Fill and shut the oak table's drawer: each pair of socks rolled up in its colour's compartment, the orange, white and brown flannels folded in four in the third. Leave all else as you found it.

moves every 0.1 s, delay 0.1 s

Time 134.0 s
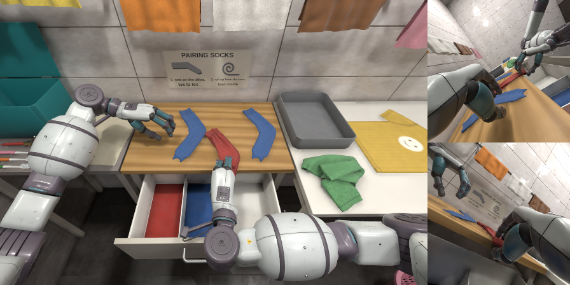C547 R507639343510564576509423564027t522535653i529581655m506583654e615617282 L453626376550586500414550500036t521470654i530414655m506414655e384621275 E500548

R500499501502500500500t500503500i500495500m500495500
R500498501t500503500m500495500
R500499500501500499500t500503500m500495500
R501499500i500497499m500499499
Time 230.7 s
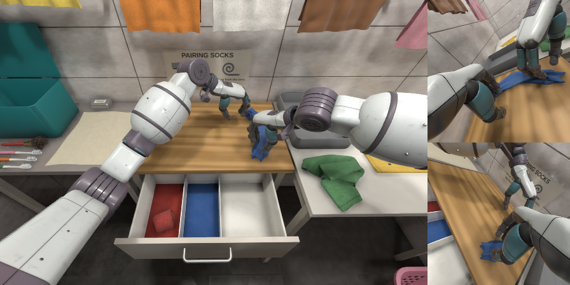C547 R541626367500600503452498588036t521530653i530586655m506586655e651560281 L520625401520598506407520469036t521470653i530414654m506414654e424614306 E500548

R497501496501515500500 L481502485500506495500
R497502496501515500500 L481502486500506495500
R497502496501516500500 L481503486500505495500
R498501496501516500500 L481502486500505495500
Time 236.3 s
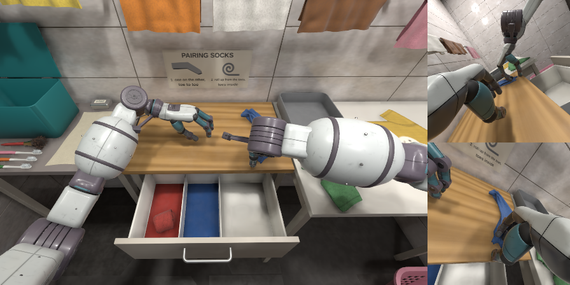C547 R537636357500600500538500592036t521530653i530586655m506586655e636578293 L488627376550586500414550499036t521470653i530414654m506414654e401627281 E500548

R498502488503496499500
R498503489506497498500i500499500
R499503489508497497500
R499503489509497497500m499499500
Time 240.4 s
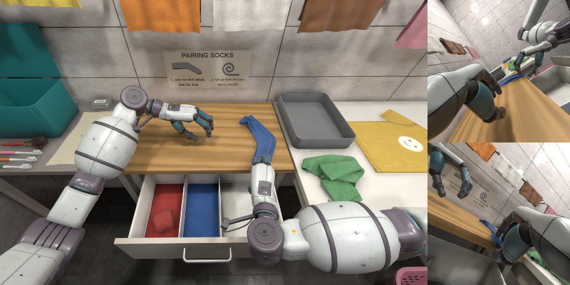C547 R537639345515570570515428568034t521531653i530585654m506585655e637593281 L488627376550587500414550499036t521470653i530414654m506414654e401627281 E500548

R502500506
R501502504
R501505502
R500507501
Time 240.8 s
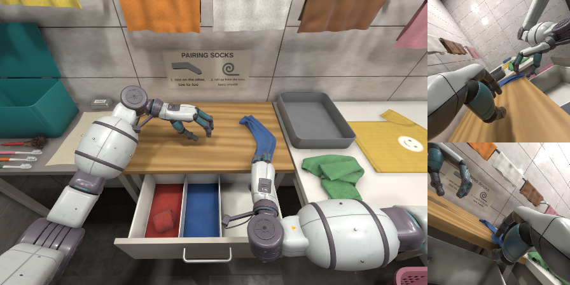C547 R537640346515570570515428568034t521531653i530585654m506585655e637593281 L488627376550587500413550499036t521470653i530414654m506414654e401627281 E500548

R500507501
R500506500
hold
hold
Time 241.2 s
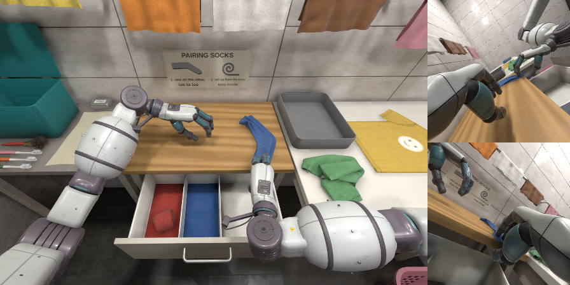C547 R537642346515570570515428568035t521531653i530586655m506586655e637594281 L488627376550587500413550499036t521470653i530414654m506414654e401627281 E500548

R500501501500500500500
Ri500499500
R500501499
R500501497t501504499i500497499m500498499
R500500496t500501500i500499500m500498500
R499500496m500499500
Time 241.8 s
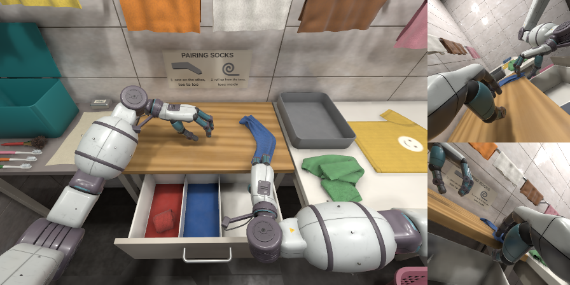C547 R537642346515569571515428568033t521532652i530585654m506586655e637595280 L488627376550587500413550499036t521470653i530414654m506414654e401627281 E500548

R499500496500500500500t500502500i500497500m500498500
R499500496t500499501i500499500e499499502
R499499496501500500500t500503501i500496500m500494500
R499499496t500503501i500495500
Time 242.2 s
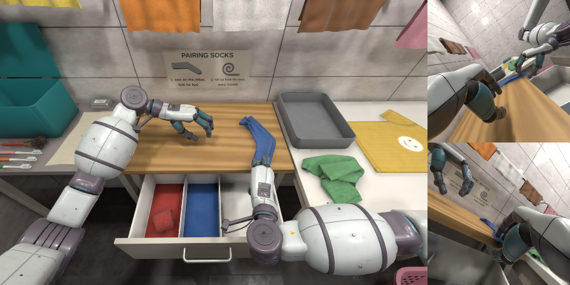C547 R537641344515569571515428568032t521532653i530584655m505585655e637595281 L488627376550587500413550499036t521470653i530414654m506414654e401627281 E500548

R499500497501500500500t500502500i500499500m500499500
Rt500507498i500495499m500496498
Rt500503499i500498499m500497499
R500500500t500507499i500495499m500496499
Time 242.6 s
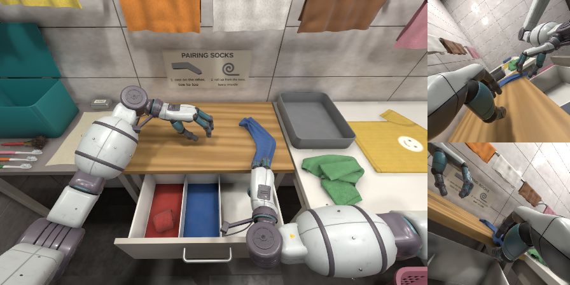C547 R537641343515568572514427566023t522538653i530581655m505582655e636595281 L488627376550587500413550499036t521470653i530414654m506414654e401627281 E500548

Rt501509498i500493498m501495499
Rt501511497i500491498m501494498
Rt499495501i500500501m500499500
Rt499491502i500503501
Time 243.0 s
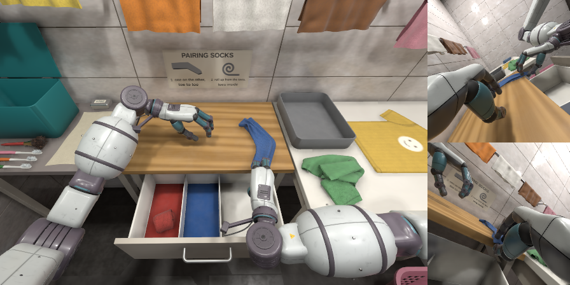C547 R537641343515568572515427566010t523547651i530576653m506579654e636595281 L488627376550587500413550499036t521470653i530414654m506414654e401627281 E500548

Ri500503501
hold
Ri500501500m500499500
Rt500501500i500499500m500498500
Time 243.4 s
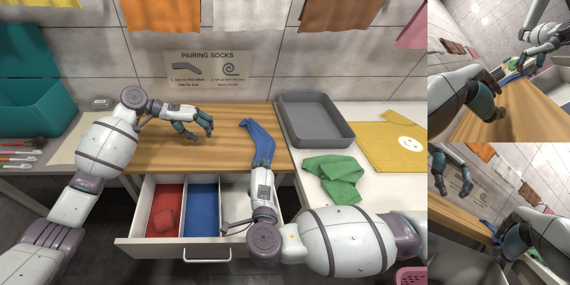C547 R537641343515568572514427566022t521537653i530580655m506580654e636595281 L488627376550586500414550499036t521470653i530414654m506414654e401627281 E500548

R500499501m500499500
R501497502501500500500t501505499i500496499m500498499
R501496502t500501500i500497500m500497500
R501496502501500499500m500499500
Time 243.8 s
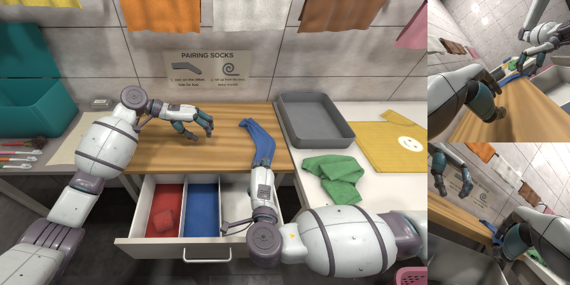C547 R537640343515567572514426566018t522540653i530578654m506579654e637595280 L488627376550587500414550499036t521470653i530414654m506414654e401627281 E500548

Rt500504499i500496499m500498500
Rt501511497i500492497m500496498
Rt501513496i500492497
Rt501509498
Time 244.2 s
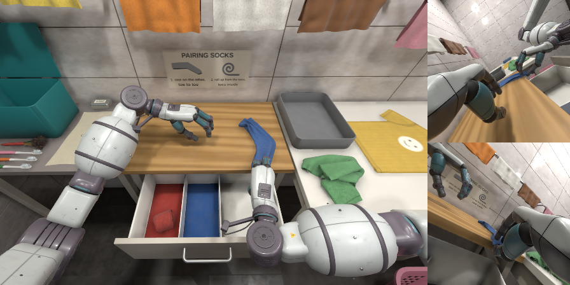C547 R537639344515567573514426565004t522548650i530570652m506575653e637595281 L488627376550587500413550499036t521470653i530414654m506414654e401627281 E500548

hold
Rt500502500i500498500
R500499501t500501500i500499500
R500497502t500499500
R500496502i500499500m500499501
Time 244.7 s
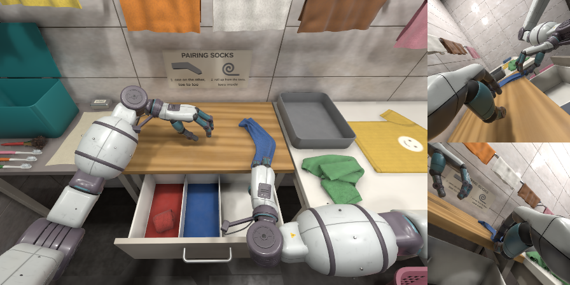C547 R537639344515567573514426565002t522550651i530571653m506574653e637595281 L488627376550587500413550499036t521470653i530414654m506414654e401627281 E500548

R500497502t500499501
Rt500499501i500500501
hold
R501500500i500499500m500499500
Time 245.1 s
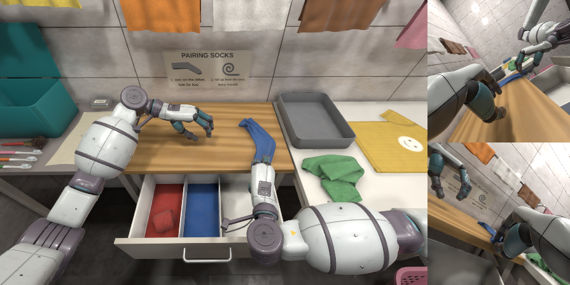C547 R537638345515567573514426565003t522548652i530571654m506573654e637594281 L488627376550587500413550499036t521470653i530414654m506414654e401627281 E500548

Rt500501500
hold
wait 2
R500499501497500501500m500499500
R500498501493500502500
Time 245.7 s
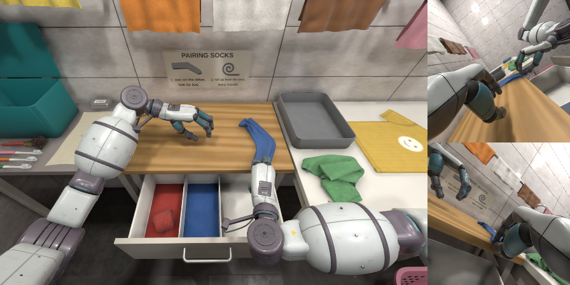C547 R537638345515567573514426566002t522548652i530570653m506572654e637594281 L488627376550587500413550499036t521470653i530414654m506414654e401627281 E500548

R501496501490500502500e504489503
R501495501487500503500e505487504
R500494502485501504500e506487504
R500495502484501503500e505488503
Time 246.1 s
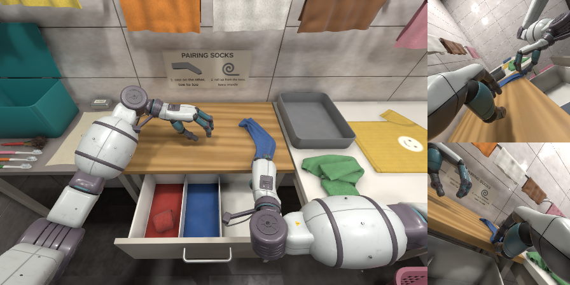C547 R537637345512580558518440578002t522548652i530570653m506571654e639589282 L488627376550587500413550499036t521470653i530414654m506414654e401627281 E500548

R500494502485500503500e505486503
R501495502485500503500e505486503
R502495502485501504500e505487503
R501495503485501504500e504486504
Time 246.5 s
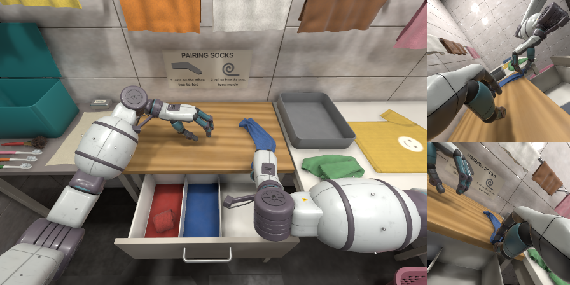C547 R537636345509590542520457588002t522548652i530570653m506571654e641584283 L488627376550587500414550499036t521470653i530414654m506414654e401627281 E500548

R501495504485501504500
R501495506485501503500
R502496506485500503500
R502496506485500504500
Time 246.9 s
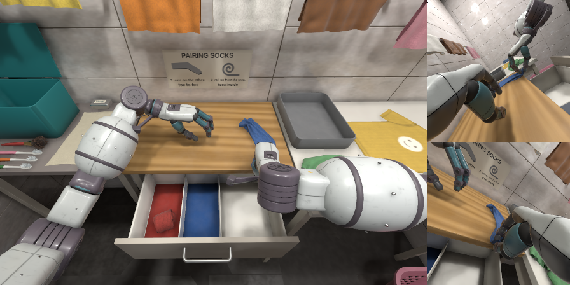C547 R538634346505598521523478595002t522548652i530570653m506571653e642579285 L488627376550587500413550499036t521470653i530414654m506414654e401627281 E500548

R502496506485501504500
R502496505485501504500e501488506
R502496506485501504500e500488507
R502496507485501504500e500490506
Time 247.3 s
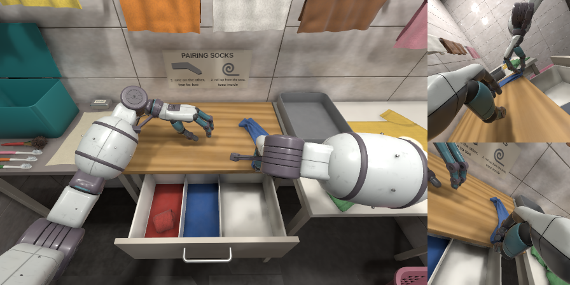C547 R538632347499600500525500597002t522548652i530570653m506571653e643574287 L488627376550587500413550499036t521470653i530414654m506414654e401627281 E500548

R502497506485501504500e498492506
R502497506485501504500
R502499507485501504500
R503499508485501504500
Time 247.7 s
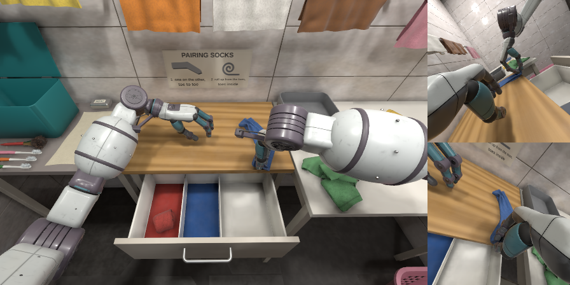C547 R539631349493597475526526593002t522548652i530570653m506571653e642571289 L488627376550587500413550499036t521470653i530414654m506414654e401627281 E500548

R503499508485501504500
R502499508486501504500
R502500507486501504500
R503500507486501504500
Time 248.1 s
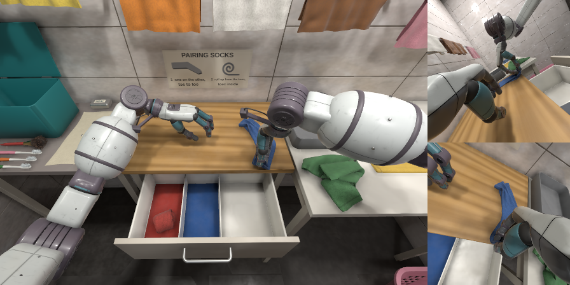C547 R539630351488590458525544586002t522548652i530570653m506571653e640571292 L488627376550587500413550499036t521470653i530414654m506414654e401627281 E500548

R503500507488501503500
R503501507492501502500
R502500508499501500500
R503499508504501499500e501495500
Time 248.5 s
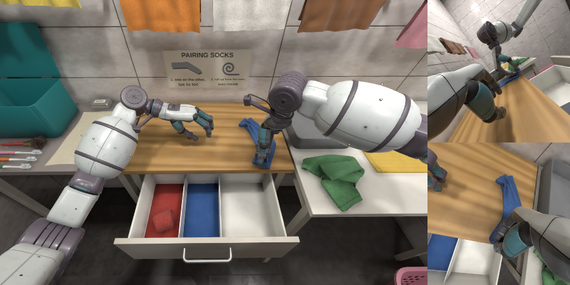C547 R540630353483582445524557578002t522548652i530570653m506571653e638572294 L488627376550587500413550499036t521470653i530414654m506414654e401627281 E500548

R502499506506501498500
R502499505506501498500
R501501502504501499500
hold
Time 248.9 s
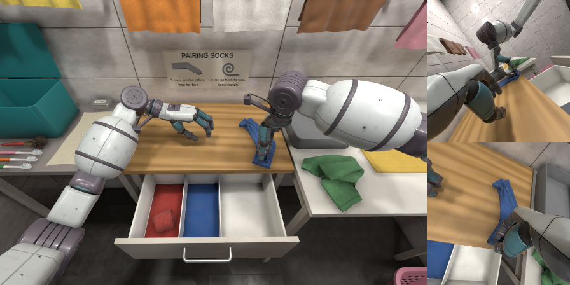C547 R541630356485586452527550582002t522548652i530570653m506571653e638571294 L488627376550587500413550499036t521470653i530414654m506414654e401627281 E500548

hold
hold
R500501500503500499500
R500501501506500498500
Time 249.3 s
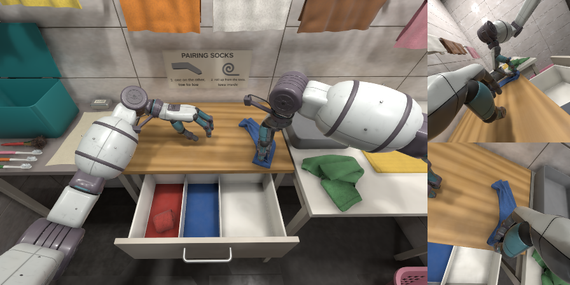C547 R541630356484587453527550583002t522548652i530570653m506571653e639571294 L488627376550587500413550499036t521470653i530414654m506414654e401627281 E500548

R501502501509500497500
R501502501511500496500
R501503501513500496500
R501503501513500496500t499496501i500503501m500500501
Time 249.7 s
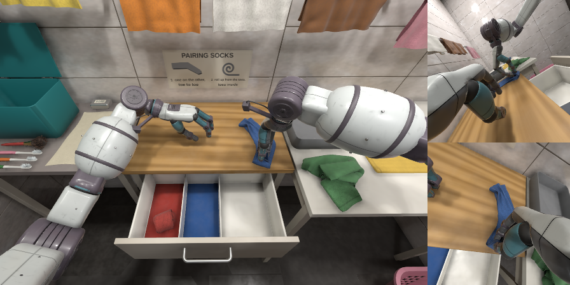C547 R542632357489593465529536589002t522548652i530570653m506571653e640571292 L488627376550586500414550499036t521470653i530414654m506414654e401627281 E500548

R501503500508500498500t499500501i500499501m500497501
R501501500503500499500
Rt500502501i500497501m500495500
R500500501t500503501i500496500m500495500
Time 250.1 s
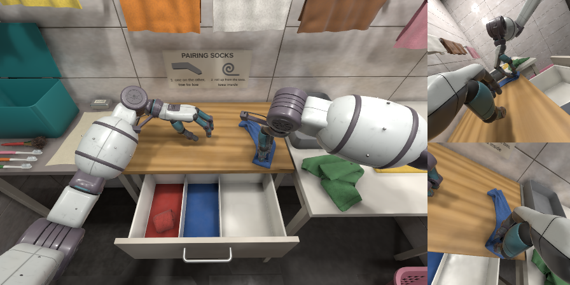C547 R542632358492596475530526592001t521548653i530570654m506569655e641572291 L488627376550586500414550499036t521470653i530414654m506414654e401627281 E500548

R500500500t500504500i500495500m500495500
Rt500505500i500494500m500495500
Rt500507499i500493499m500495499
Rt500505498i499496498m500498499
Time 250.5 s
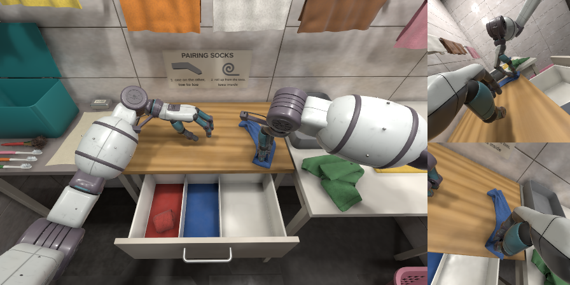C547 R542632358492596475530527592000t521548655i530567656m506563655e641572291 L488627376550587500413550499036t521470653i530414654m506414654e401627281 E500548

Rt501510497i499493497m500497498
Rt501511497i499492497m501496498
hold
hold
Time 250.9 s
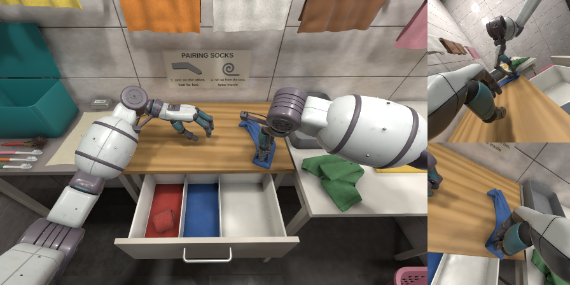C547 R542632358492596475530527592000t521549654i530567656m506564655e641572291 L488627376550587500413550499036t521470653i530414654m506414654e401627281 E500548

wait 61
R500501500502500499500
R500501500505500498500
R499502499508500498500
R499502499511500497500
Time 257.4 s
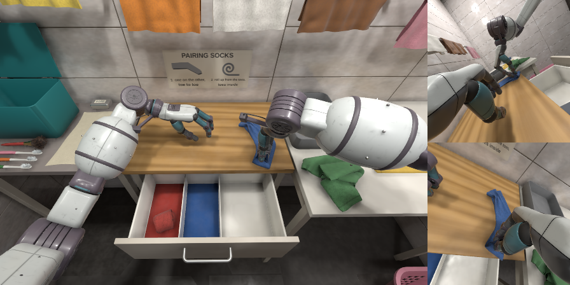C547 R542633358493598479530522593000t521549654i530567656m506563655e641572290 L488627376550587500413550499036t521470653i530414654m506414654e401627281 E500548

R499503499512500496500
R499503499511499496500
R499503498511500496500
R499503498512500496500
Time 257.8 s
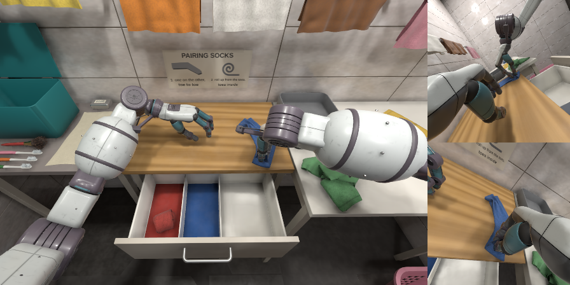C547 R542634359499600495530505595000t521549654i530567656m506563655e642575289 L488627376550586500414550499036t521470653i530414654m506414654e401627281 E500548

R499503498512500496500
R499503498511500497500e500504498
R499503498509500497500
R499503499507500498500
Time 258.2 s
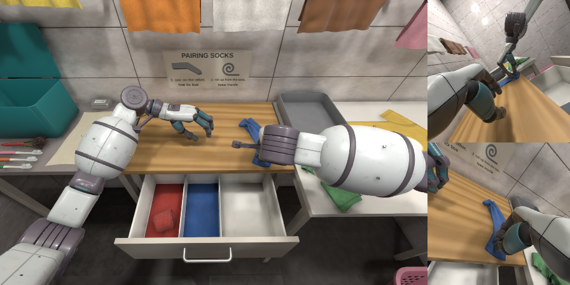C547 R542634359503599512531488594000t521549654i530567656m506563655e641577288 L488627376550586500414550499036t521470653i530414654m506414654e401627282 E500548

hold
hold
hold
R500500501
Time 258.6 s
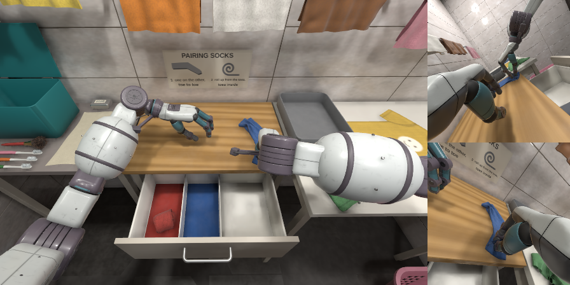C547 R542634359505599516530483594000t521549654i530567656m506564655e641577288 L488627376550587500413550499036t521470653i530414654m506414654e401627282 E500548

hold
hold
R500502500
hold
R500500500
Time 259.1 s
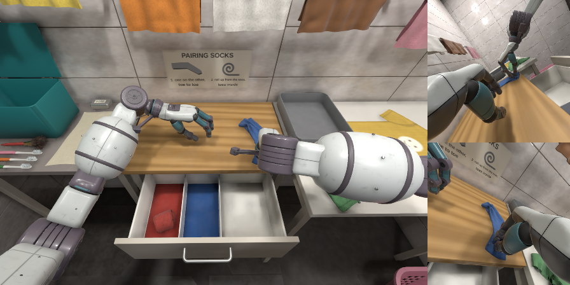C547 R542634358505599516530483594000t521549654i530567656m506564655e641577287 L488627376550587500413550499036t521470653i530414654m506414654e401627282 E500548

hold
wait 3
Rt501509497i500493497m500497498
Rt501503498i500498499m500502499
Rt501495499i500505499m500509499
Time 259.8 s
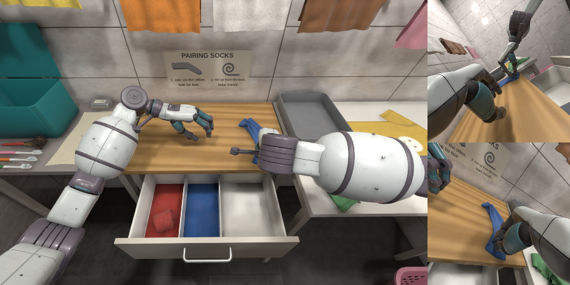C547 R542634358505599516530483594000t521549654i530567656m506564655e641577287 L488627376550587500413550499036t521470653i530414654m506414654e401627281 E500548

Rt501492499i499508499m500511500
Rt501492499i500509499m500510500
Rt500493500i500505500m500505500
Rt500495500m500501500
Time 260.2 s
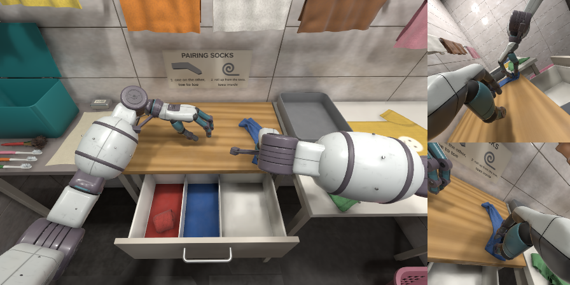C547 R542634358505599516530483594014t522541653i530576654m506575654e641577287 L488627376550587500413550499036t521470653i530414654m506414654e401627281 E500548

Rt500496500
hold
Rt500499501
hold
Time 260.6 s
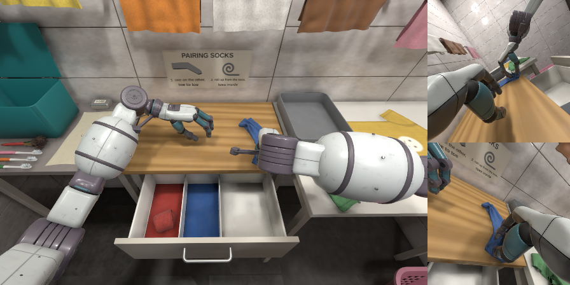C547 R542634358505599516530483594017t521538653i530576655m506575654e641577287 L488627376550587500413550499036t521470653i530414654m506414654e401627281 E500548

Rt500501501
hold
R500500500502500499500t500498500i500502500m500503500
R500500499505500498500
R500500498508500497500t500497500i500503500m500503500
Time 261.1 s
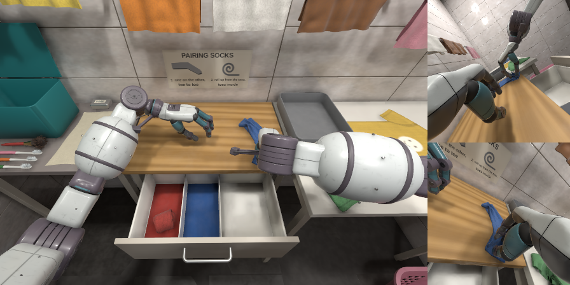C547 R542634359506598518530481593018t521538653i530576655m506577654e641578287 L488627376550587500413550499036t521470653i530414654m506414654e401627281 E500548

R500499499509500497500t500496500i500503500m500503500
R500499500509500497500t500496500i500503500
R500499500509500497500t500494500i500504500m500504500
R500498500510500497500t500496500i500502500m500502500
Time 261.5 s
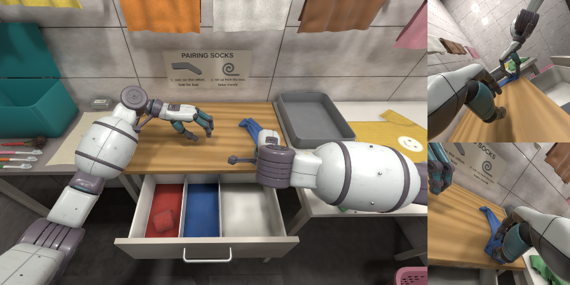C547 R542633359510595530529468590025t521534653i530580655m506580654e640580287 L488627376550587500414550499036t521470653i530414654m506414654e401627281 E500548

R500498500510500497500t500494500i500505500m500505500e498503501
R500499500508500497500t500495500
Ri500503500
hold
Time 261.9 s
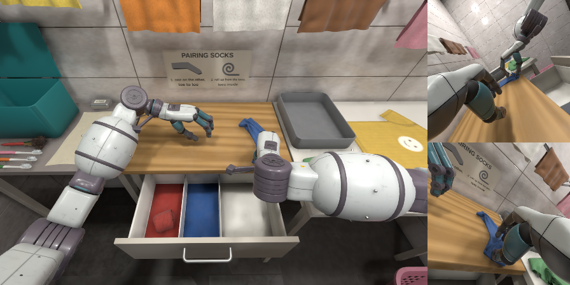C547 R542632359513590541527456586036t521529653i530585655m506585654e640581287 L488627376550587500413550499036t521470653i530414654m506414654e401627281 E500548

hold
Rt500500499
hold
Ri500501500m500501500
R501499501t500500501
R501497502
R501496503
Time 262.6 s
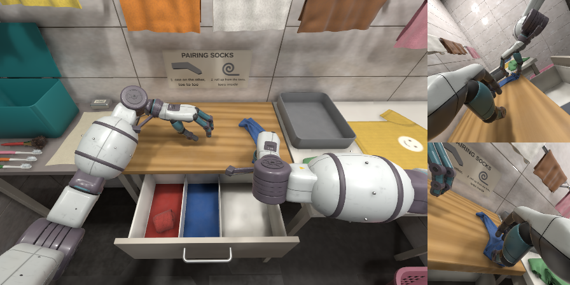C547 R542632359513590541527456586038t521528653i530586655m506586654e640581287 L488627376550587500413550499036t521470653i530414654m506414654e401627281 E500548

R501496503t500501500
R502497504
R502499505
R502500506t500501500
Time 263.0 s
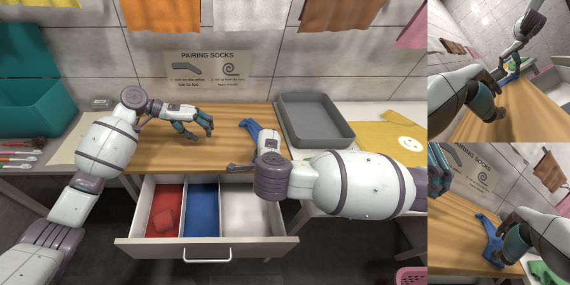C547 R543630361513590542527456586037t521529653i530586655m506586654e640580287 L488627376550587500414550499036t521470653i530414654m506414654e401627281 E500548

R501501506
R501502504
R501504502
R501505502
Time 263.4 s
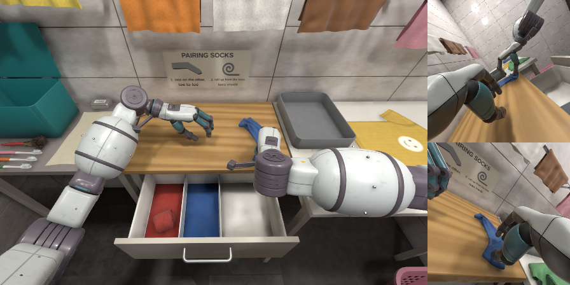C547 R543631363513590541527456586036t521530653i530586655m506586654e640580287 L488627376550587500413550499036t521470653i530414654m506414654e401627281 E500548

R501505502
hold
R500502500
hold
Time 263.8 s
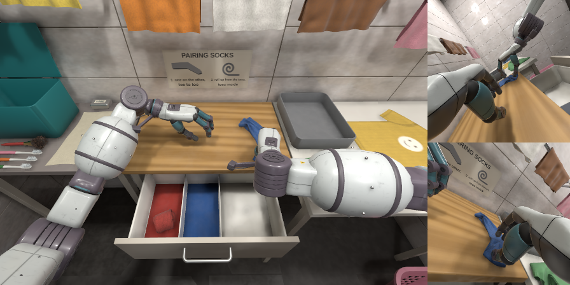C547 R544632363513590541527456586035t521531653i530586655m506586654e640581287 L488627376550587500413550499036t521470653i530414654m506414654e401627281 E500548

hold
R499501496500498500500
R498501491500496500500t500498500
R497502488500495500500
R497501488500495500500e506496494
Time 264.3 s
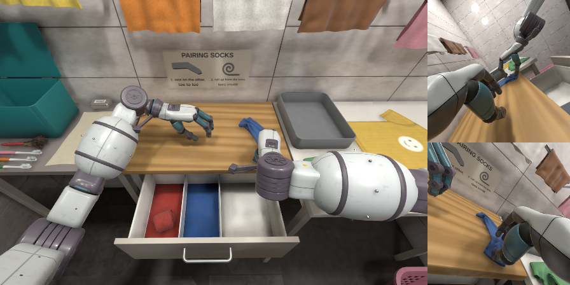C547 R543632360512590542523457587036t521530653i530586655m506586654e642581285 L488627376550586500414550499036t521470653i530414654m506414654e401627281 E500548

R497501488500495500500t500498501e507495494
R497500488501494500500e508495492
R498501488500494500500t500501500
R498500489500495500500
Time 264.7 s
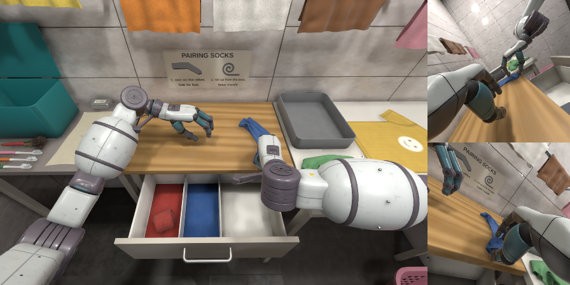C547 R542633355508590543516456588037t521528654i530586655m506586654e645579282 L488627376550586500414550499036t521470653i530414654m506414654e401627281 E500548

R499500493500497501500
hold
hold
hold
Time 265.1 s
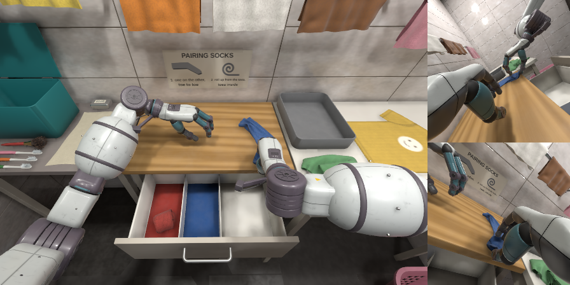C547 R541633354507590543514456589036t521530653i530586655m506586654e646579280 L488627376550586500414550499036t521470653i530414654m506414654e401627281 E500548

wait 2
R499500501495501500500t500499500i500501500m500501500
R499501502491502501500t500498500i500502500m500502500
R499500503489503502500t500498500
R500501503489503502500t500498500
